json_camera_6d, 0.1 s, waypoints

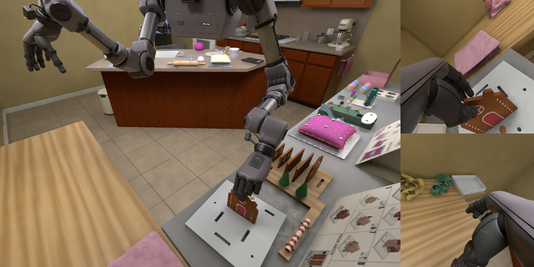R -490 -210 610, -1 87 50, -96 -14 22, 96, tips 15 -12 123, 26 105 124, 5 106 125, -16 106 122, -40 102 103. L 138 190 604, -5 92 38, 69 -24 68, 16, tips 15 -32 124, 22 -62 125, 5 -63 126, -11 -40 66, -27 -38 59. Base. Camera 630, -1 -82 -57
{"right": {"position": [-0.490, -0.210, 0.610], "rotation": [-0.265, 0.479, -0.837, -0.964, -0.143, 0.223], "gripper": 0.096, "thumb": [0.015, -0.012, 0.123], "index": [0.026, 0.105, 0.124], "middle": [0.005, 0.106, 0.125], "ring": [-0.016, 0.106, 0.122], "little": [-0.040, 0.102, 0.103]}, "left": {"position": [0.138, 0.190, 0.604], "rotation": [-0.721, -0.297, 0.625, 0.691, -0.243, 0.681], "gripper": 0.016, "thumb": [0.015, -0.032, 0.124], "index": [0.022, -0.062, 0.125], "middle": [0.005, -0.063, 0.126], "ring": [-0.011, -0.040, 0.066], "little": [-0.027, -0.038, 0.059]}, "base": [0.000, 0.000, 0.000]}

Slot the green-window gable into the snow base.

{"right": {"position": [-0.490, -0.209, 0.610], "rotation": [-0.265, 0.479, -0.837, -0.964, -0.143, 0.223], "gripper": 0.096, "thumb": [0.015, -0.012, 0.123], "index": [0.026, 0.105, 0.124], "middle": [0.005, 0.106, 0.125], "ring": [-0.016, 0.106, 0.122], "little": [-0.040, 0.102, 0.103]}, "left": {"position": [0.144, 0.171, 0.594], "rotation": [-0.720, -0.298, 0.627, 0.692, -0.242, 0.680], "gripper": 0.016, "thumb": [0.014, -0.033, 0.124], "index": [0.021, -0.062, 0.125], "middle": [0.005, -0.062, 0.126], "ring": [-0.011, -0.040, 0.066], "little": [-0.027, -0.038, 0.059]}, "base": [0.000, 0.000, 0.000]}
